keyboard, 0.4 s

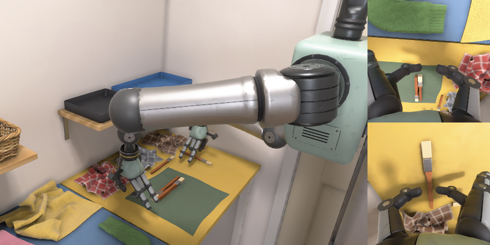R 122 717 1276, -1 100 -1, -59 -2 -81, 25, tips 0 -22 129, 23 98 133, 0 21 131, -23 103 129. L -133 665 868, 0 100 1, -84 0 54, 26, tips 0 23 129, 23 -103 129, 0 -20 130, -23 -100 131. Base. Camera 1549, 3 41 91, 100 -8 0

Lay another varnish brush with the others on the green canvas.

R> a1 f1 s1
